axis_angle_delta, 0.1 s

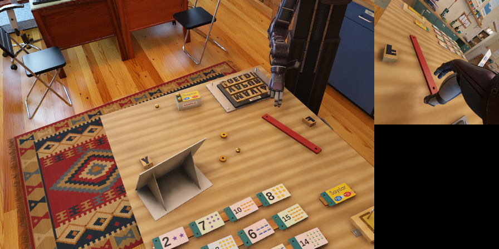R 480 -246 78, 9 -1 -100, 99 -13 10, 54, tips 13 6 105, 20 73 105, 5 72 105, -8 34 56, -17 33 50. Base. Camera 1590 -460 1005, -71 -13 -70, -11 99 -7

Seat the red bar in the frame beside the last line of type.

position: 2.9 1.0 0.0; rotation: -0.01 0.12 -0.99 9.1; gripper: 5.4; thumb: 0.0 0.0 0.0; index: 0.0 0.0 0.0; middle: 0.0 0.0 0.0; ring: 0.0 -0.1 -0.1; little: 0.0 0.0 0.0
base: 0.0 0.0 0.0
